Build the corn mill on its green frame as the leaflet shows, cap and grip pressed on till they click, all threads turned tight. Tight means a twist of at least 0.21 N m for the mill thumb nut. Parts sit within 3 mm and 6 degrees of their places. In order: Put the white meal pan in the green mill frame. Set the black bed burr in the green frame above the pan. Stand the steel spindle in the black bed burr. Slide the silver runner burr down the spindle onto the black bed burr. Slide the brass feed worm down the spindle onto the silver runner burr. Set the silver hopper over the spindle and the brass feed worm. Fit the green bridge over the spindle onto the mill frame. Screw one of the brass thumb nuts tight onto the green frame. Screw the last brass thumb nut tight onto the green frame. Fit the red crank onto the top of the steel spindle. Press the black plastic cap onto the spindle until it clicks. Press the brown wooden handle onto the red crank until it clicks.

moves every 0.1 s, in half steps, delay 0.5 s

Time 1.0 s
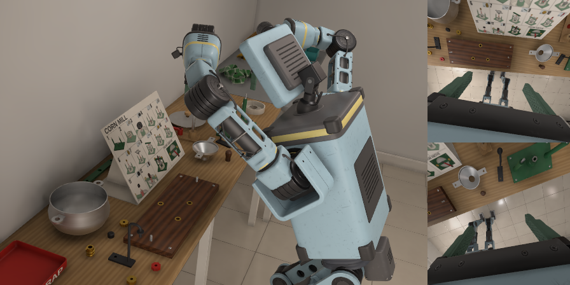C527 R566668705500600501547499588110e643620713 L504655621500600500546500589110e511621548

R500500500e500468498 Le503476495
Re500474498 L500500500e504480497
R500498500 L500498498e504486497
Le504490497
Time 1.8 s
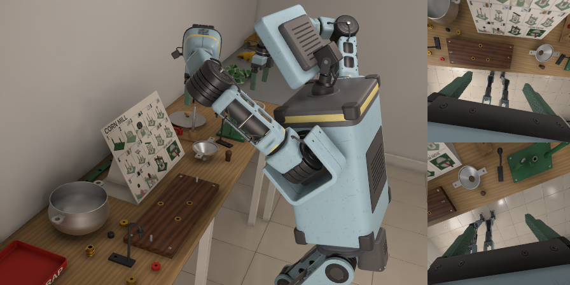C527 R566668705500600501547499588110e643606713 L504655621500600500546500589110e512610546

hold
R502498502
R503496504
R505496505500502502500
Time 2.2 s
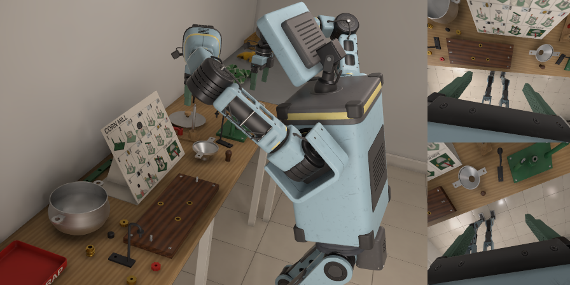C527 R566668705500600501547499588110e642605713 L504655621500600500546500589110e512609545

R508494509500504502500
R510492512500504502500e515496495
R511490514501504504500e519496495
R513488516501504504500e524500498
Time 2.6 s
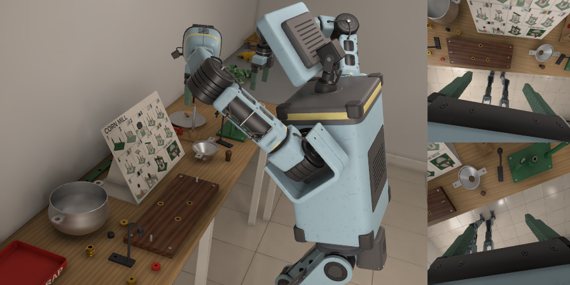C527 R566668705500600501547499588110e643605713 L504655621500600500546500589110e512609545

R518488519501506504500e528502497
R520486523501506504500e532502497
R522486523501506506500e534504498
R524484524499508506500e538506498
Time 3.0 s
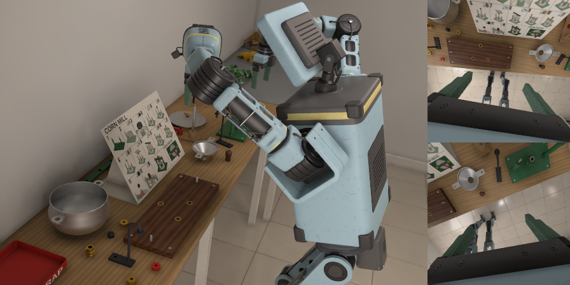C527 R567667707499600501549500587110e645605713 L504655621500600500546500589110e512609545

R526488524499508506500e538508498
R528488524499508506500e540512497
R529486526497508509500e544514497
R531490525497508509500e544518498
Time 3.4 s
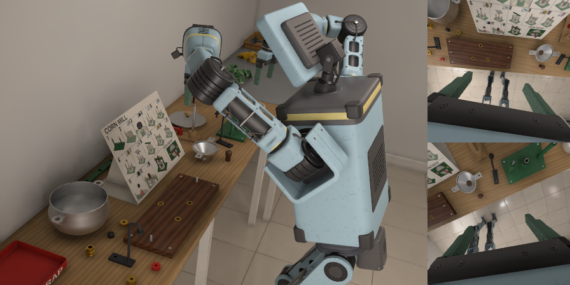C527 R571665711496600501552501585110e651605712 L504655621500600500546500589110e512609545

R532490523497506509500e544520498
R532492521495506509500e542522499
R532498521493508509500e542528499
R530500519493508509500e540532499
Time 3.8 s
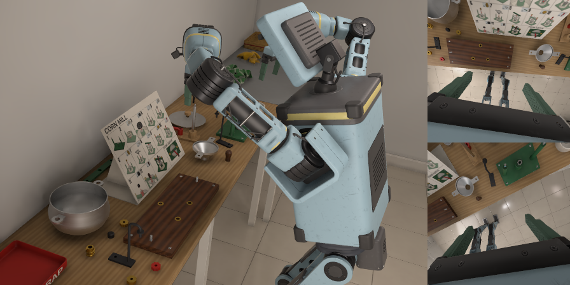C527 R577661716491600501557504582110e659607712 L504655621500600500546500589110e512609545

R527504518493506509500e539536501
R527508514491506510500e537540504
R524512512490506510500
R520518509487506508500
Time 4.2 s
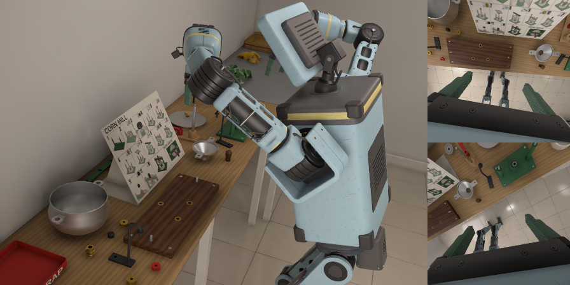C527 R584659721484599499561511579110e669612711 L504655621500600500546500589110e512609545

R513522506487506508500e522550508
R508524501485506507500e516554511
R503528495485504507500e509558515
R497528492485502507500e503556516
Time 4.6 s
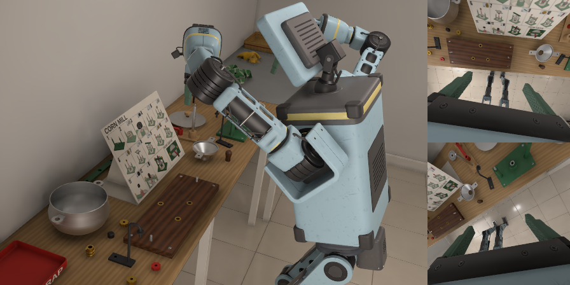C527 R590660725476597495564520575110e678620712 L504654621500600500546500589110e512609545

R492530487485500505500e495554517
R485530484486498502500e487550518
R478526479486494502500e481548519
R474522476488492502500e475544520
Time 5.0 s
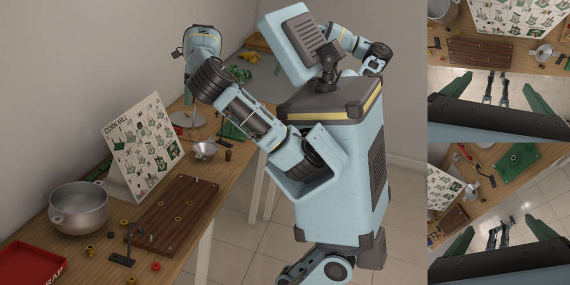C527 R593664726470595487565530570110e683631714 L504655621500600500546500589110e512609545

R471520473490492502500e469538522
R468516469492492499500e465532522
R466514467493490497500
R466512467495488497500
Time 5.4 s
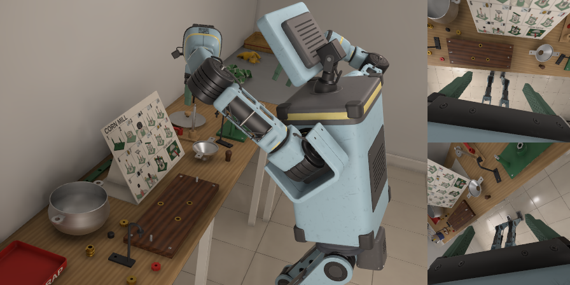C527 R592670724466591477564541565110e682643717 L504655621500600500546500589110e512609545

R466508467498488498500e454516518 L500500500
R468504467499486496500e454508518
R470500467501486496500e454494516
R470500467505488495500e454490514
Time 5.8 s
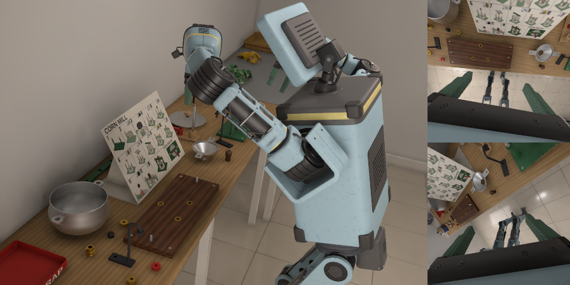C527 R586676718466588466560548564110e676651722 L504655621500600500546500589110e512609545

R470494469507488495500e455484512
R477496471507488493500e457480509
R480494475509490492500e459478507
R480494479511490492500e458474505
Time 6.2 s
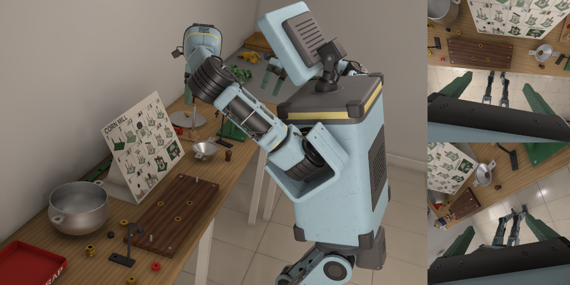C527 R578677711472588461555548569110e666655726 L504654621500600500546500589110e513608545

R482492481513492494500e462470502
R487492484513492494500e465466500
R489492486513494494500e469468499
R490488490515496493500e475464498
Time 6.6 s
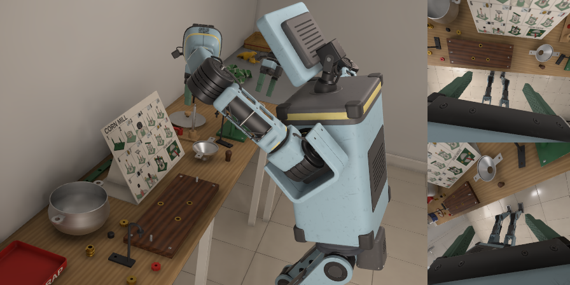C527 R572677704480591463550542576110e656652728 L504654621500600500546500589110e512609545

R493490493515496493500e475464496
R495488495515496493500e479464495
R497490496515498493500e483466493 Le502496500
R498490500513498494500e488466492
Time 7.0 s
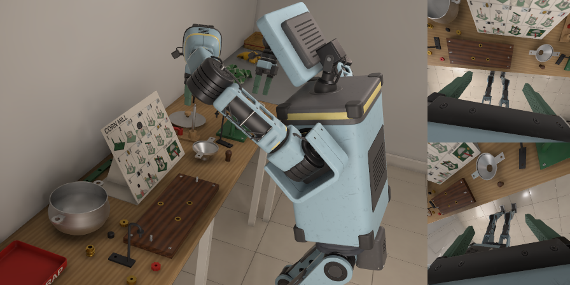C527 R568676700487595470547532582110e648646729 L504655621500600500546500589110e512609545

R498492502513500496500e488470492
R498488502513500496500e490470491
R500488502511500496500e490472491
R501492504510500496500e495478493
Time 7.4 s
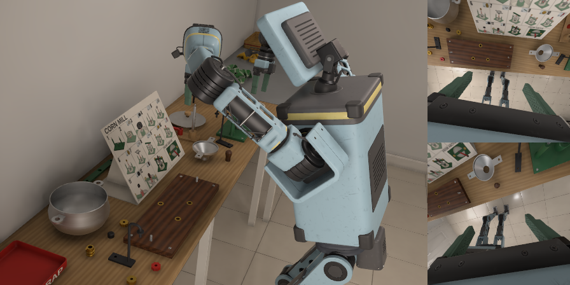C527 R566673698493598480546521587110e642638728 L504654621500600500546500589110e513608545

R501492504508502499500e497480492
R501496504508502497500e497484494
R500492502508500497500
R500494502506500499500
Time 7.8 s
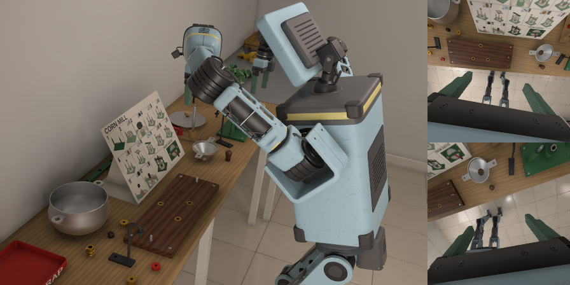C527 R566671698497600491546510588110e640631726 L504654621500600500546500589110e513608545

hold
Re502494498
hold
R500498500
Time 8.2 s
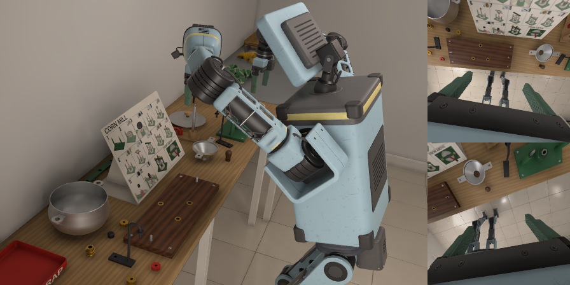C527 R566669699499600497546503589110e639627725 L504655621500600500546500589110e513608545

hold
hold
R501520508502502500460
R501542518502502500460
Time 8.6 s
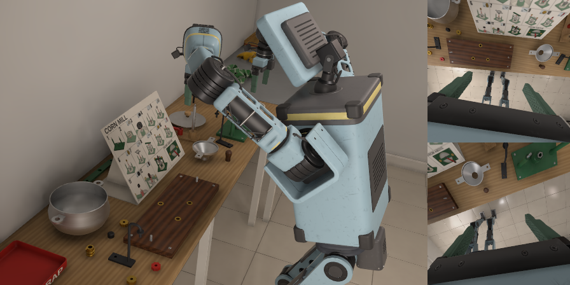C527 R566669699500600500547500589110e638625724 L504655621500600500546500589110e513608545

R500562526500502500462
R501572532498504500500
R501576532500504500500e512526508
R501572530500504500500e507526507
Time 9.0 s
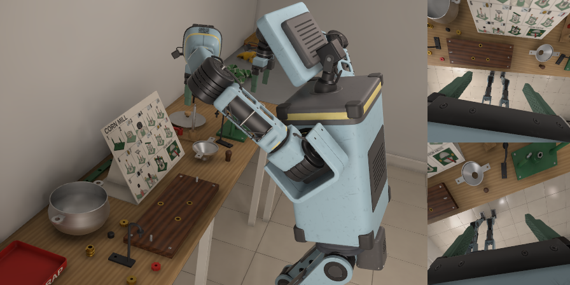C527 R566668699500600500546501589110e638625724 L504655621500600500546500589110e513608545

R500560524e503524506
R502552522500502500500e503524506
R501538518502502500500e503514504
R500530512e500508502
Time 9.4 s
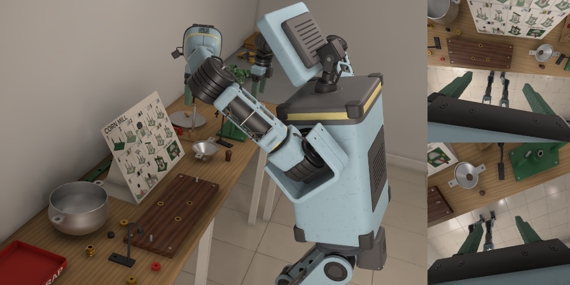C527 R566681704500600500548500587068e640631726 L504655621500600500546500589110e513608545

R499516506
hold
hold
hold
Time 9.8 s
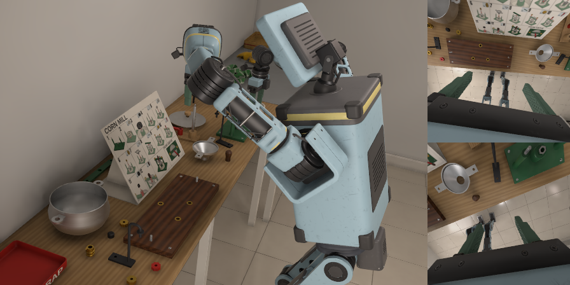C527 R567694710500600500550500586068e642636728 L504655621500600500546500589110e513609545

hold
hold
B501497500
B502494500
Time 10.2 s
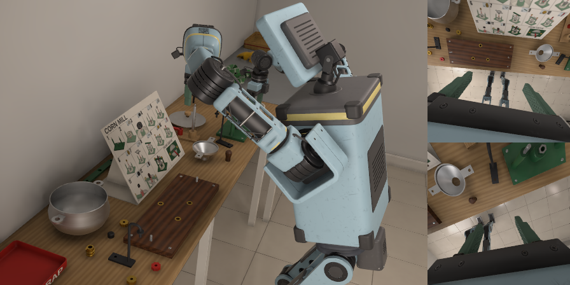C527 R567699712501600501551499586068e641637728 L504655621500600500546500589110e513609545

B504491500
B505489500
B506486500
B506483500
B507480499
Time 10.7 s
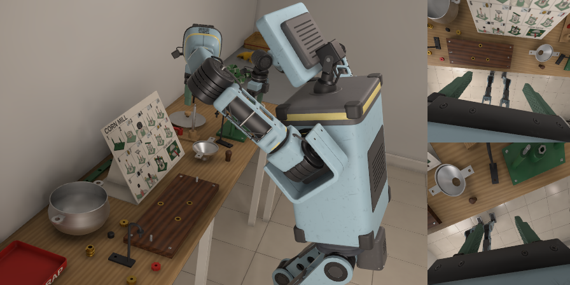C527 R567698712501600501551499586068e642637728 L504655622500600500546500589110e513609546

B509477499
B510475500
B511473500
B511471500
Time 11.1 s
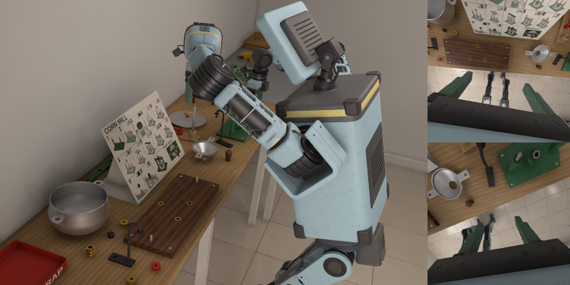C527 R567698718501600501551499586068e642637733 L504655627500600500546500589110e513609551

B512469499
B513467499
R500502502 B514466500
B514464500
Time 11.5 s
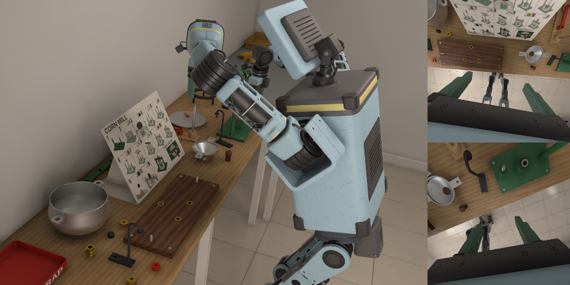C527 R569698729501600501551499586068e643637744 L506655639500600500546500589110e514609561

B514463500
B515462499
B516461499
B516461499
